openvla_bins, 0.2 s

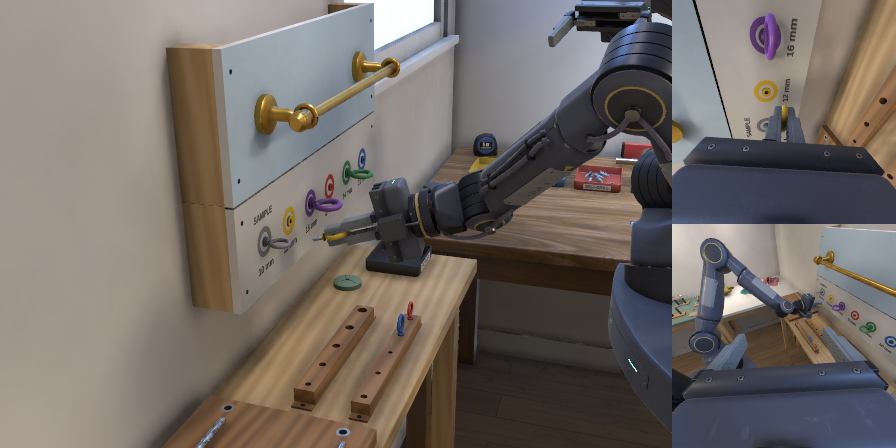R 409 -297 1235, -59 60 -54, -76 -19 62, 110. L -1 16 1125, -93 22 30, 29 92 25, 6. Camera 638, -3 -93 -36

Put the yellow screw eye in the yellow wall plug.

128 128 128 128 128 128 255 119 122 130 140 131 157 0
